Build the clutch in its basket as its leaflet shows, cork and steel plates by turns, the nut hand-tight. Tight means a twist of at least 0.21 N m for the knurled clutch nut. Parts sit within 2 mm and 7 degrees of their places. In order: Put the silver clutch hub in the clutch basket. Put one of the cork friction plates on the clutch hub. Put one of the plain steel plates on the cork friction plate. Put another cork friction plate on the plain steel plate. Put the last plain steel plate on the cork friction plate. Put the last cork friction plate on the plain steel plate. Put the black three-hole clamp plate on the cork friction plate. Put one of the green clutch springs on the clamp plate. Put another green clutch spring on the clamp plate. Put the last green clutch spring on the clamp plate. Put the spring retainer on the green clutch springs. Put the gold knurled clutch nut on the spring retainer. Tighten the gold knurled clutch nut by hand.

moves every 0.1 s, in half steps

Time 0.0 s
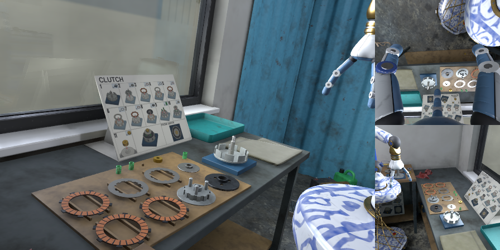C515 R614519442501600499406500465142t500418647i571541647m429541647e637437367

hold
B503501500
B512503500
B522505500
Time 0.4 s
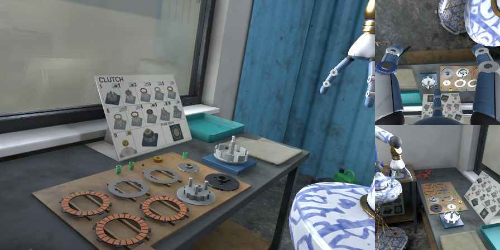C515 R612519445500600500406500465142t500418647i571541647m429541647e636437369

B531507500
B536509500
B537509500
B535508500
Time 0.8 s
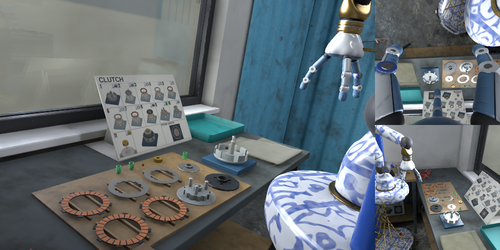C515 R603519459501600499406500465142t500418647i571541647m429541647e627437381

B530507500
B521505500
B510502500
hold
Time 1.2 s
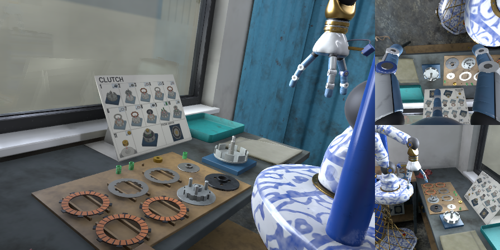C515 R599519465501600499406500465142t500418647i571541647m429541647e622437389

hold
hold
R487508498500502500500t500502500i498499500m502499500
R476516494500506500500t500508500i493496500m507496500
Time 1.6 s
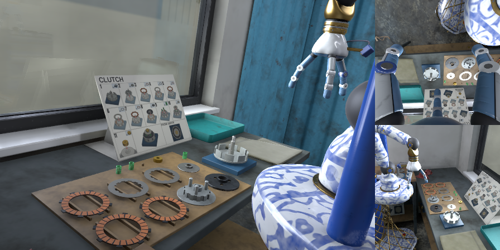C515 R598520465501600500406500465142t500419647i570541647m430541647e621436390

R460524491500510500500t500512500i490494500m510494500
R446532486500512500500t500511500i491495500m509495500
R432540484500518500500t500508500i491495500m509495500
R422546481501524503500t500506500i491495500m509495500
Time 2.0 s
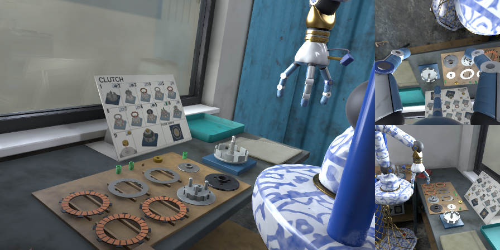C515 R587527462501600499403501475119t500432647i559534647m441534647e615435392

R416550480501528503500t500505500i491495500m509495500
R417550478499532502500t500505500i491495500m509495500
R416552480499534502500t500507500i491495500m509495500
R416552480501534503500t500508500i491494500m509494500
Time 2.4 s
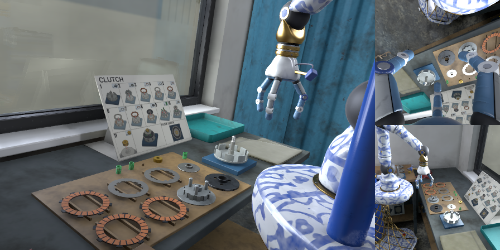C515 R569538457501600499400501498097t500440647i547528647m453528647e601433397

R417550478501536503500t500508500i490494500m510494500
R415550477501536503500t500508500i490494500m510494500
R414550479501536503500t500508500i490494500m510494500
R414550479501536503500t500508500i490494500m510494500
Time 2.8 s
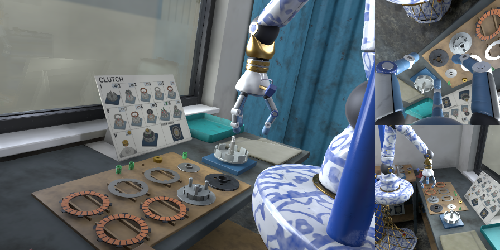C515 R548551452501600500404501529069t500451647i534520647m466520647e583434400

R416550480501534503500t500510500i495497500m505497500e411520504
R416552480501532503500t500512499i496498499m504498499
R420556482501532503500
R428564483500528504500i490495497m510495497
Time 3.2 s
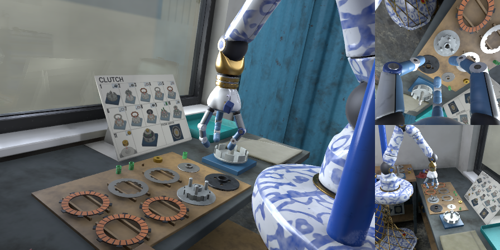C515 R531564448502600500414501551053t500464646i529517646m471517646e563440401

R442574486500524504500t500501500i499499500m501499500
R458582490501520503500t500503500i498499500m502499500
R476578494501514503500t500511498i491494497m509494497
R491566500501508503500t500500501i501501500m499501500
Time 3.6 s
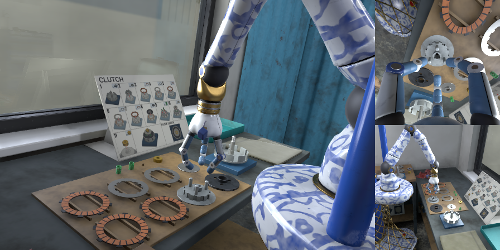C515 R523581445501600500422501562037t500470645i522512645m478512645e547450405

R497548501t500499501i504503501m496503501
R497532501
R500516500m496502501
hold
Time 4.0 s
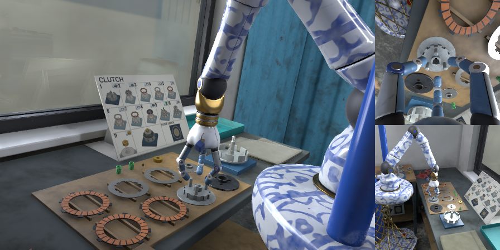C515 R523587446501600500422500563049t500467647i528516646m472516646e543454410

R500498500
hold
hold
hold
R504510500t500505500i497498500m504498500
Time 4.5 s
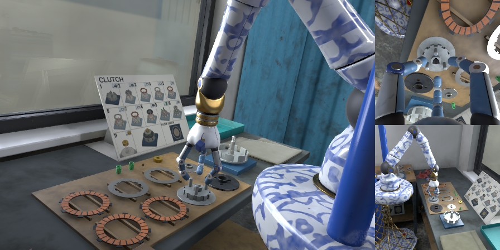C515 R523587446500600500422500563049t500467647i528517646m472516646e543454410

R506520501
R504526500499498502500t500506500i497498500m504498500
R503526499t500505500i497498500m504498500e488516514
R502522501t500505500i497498500m504498500e487516509
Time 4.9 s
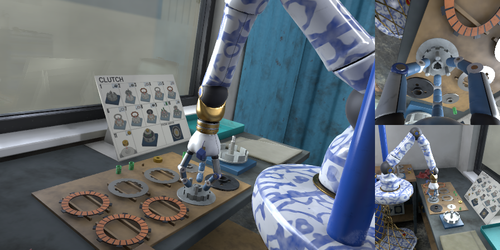C515 R524593446500600500422500562038t500475647i524514646m477514646e541456413

R500516500t500505500i497498500m504498500e494510508
Rt500505500i496498500m504498500e497504505
Rt500505500i497498500m504498500
Rt500505500i496498500m504498500
